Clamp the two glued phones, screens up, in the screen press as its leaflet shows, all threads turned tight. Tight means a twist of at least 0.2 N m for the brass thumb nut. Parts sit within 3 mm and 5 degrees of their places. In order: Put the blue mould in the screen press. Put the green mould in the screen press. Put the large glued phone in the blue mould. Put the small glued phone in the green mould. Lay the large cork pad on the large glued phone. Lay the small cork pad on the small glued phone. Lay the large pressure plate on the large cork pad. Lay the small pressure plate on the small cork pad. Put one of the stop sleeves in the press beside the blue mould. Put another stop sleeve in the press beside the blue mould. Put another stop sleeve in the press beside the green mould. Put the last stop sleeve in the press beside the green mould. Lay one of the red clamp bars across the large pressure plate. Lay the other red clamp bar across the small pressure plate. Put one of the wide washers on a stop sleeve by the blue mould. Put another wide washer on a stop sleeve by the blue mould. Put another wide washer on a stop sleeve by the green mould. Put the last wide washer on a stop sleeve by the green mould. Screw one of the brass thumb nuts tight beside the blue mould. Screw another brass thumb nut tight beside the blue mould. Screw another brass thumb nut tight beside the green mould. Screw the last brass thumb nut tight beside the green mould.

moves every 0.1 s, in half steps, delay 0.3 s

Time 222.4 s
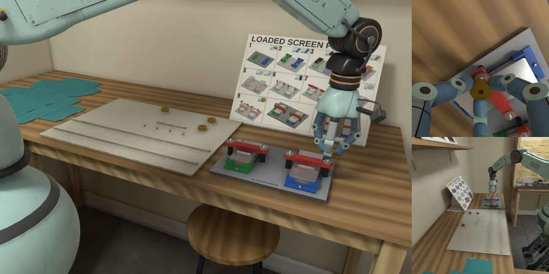C525 R573587419500600500400500499022t500482646i517510646m484509646e498488396

R500502500500608500500
R500502500500610500500
R500500500502612501500
R500500500502610501500
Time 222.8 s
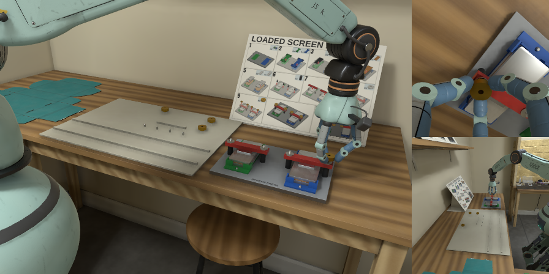C525 R573590419500600500409500541021t500482646i517510646m484509646e498490396

R500502500500610500500
R500502500500610500500
R500500500502612501500
R500500500502612501500
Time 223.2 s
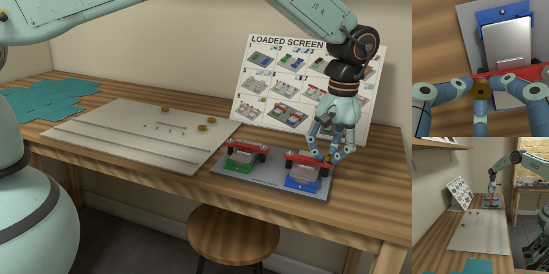C525 R573590419500600500469500595021t500482646i517509646m484509646e498490396

R502502501502612501500
R502502501500608500500
R500500500500612500500
R500500500500612500500
